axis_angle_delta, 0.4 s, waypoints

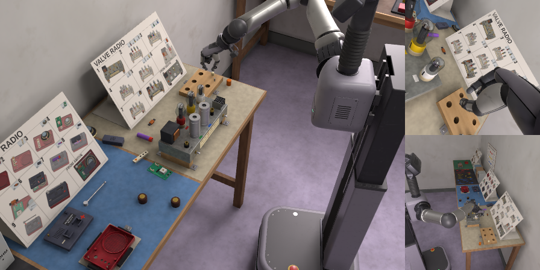R 511 -222 189, 0 1 -100, 100 4 0, 6, tips 13 25 104, 13 51 104, 5 37 62, -8 34 55. Base. Camera 311 1227 1289, 11 -70 -71, -99 -16 1

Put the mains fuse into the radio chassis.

position: -0.5 -11.1 -4.1; rotation: -0.15 0.07 -0.99 3.9; gripper: 0.8; thumb: 0.0 -0.1 0.0; index: 0.0 0.4 0.1; middle: -0.1 0.0 0.1; ring: 0.0 0.1 0.1
base: 0.0 0.0 0.0
